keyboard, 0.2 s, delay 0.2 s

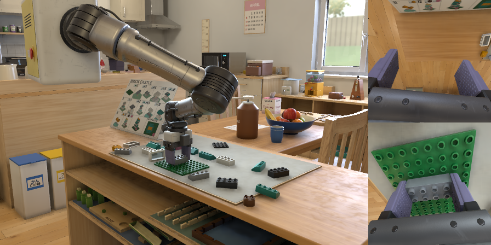R -24 379 1219, 0 100 1, 75 -1 66, 62. L -346 80 1808, 0 100 0, 50 0 -87, 94. Base. Camera 413, 0 20 98, 100 1 0

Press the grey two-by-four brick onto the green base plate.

R> a1 f8 s2 x12
